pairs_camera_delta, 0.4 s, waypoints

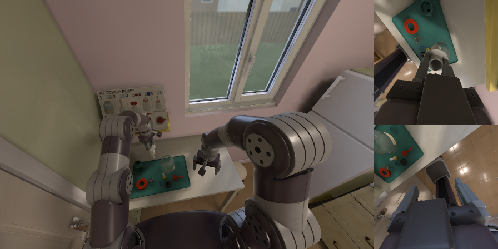R 92 221 619, -1 73 68, 97 16 -16, 94. L -244 139 827, 0 74 67, 42 -61 67, 35. Base. Camera 979, 0 -73 -68

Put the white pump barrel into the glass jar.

R: position x=+0 y=+0 z=+0 | L: position x=+89 y=-8 z=+1 rotation rx=-0.2 ry=-7.3 rz=-7.1 grip=-10 | base forward=+0 left=+0 turn_left=+0.0
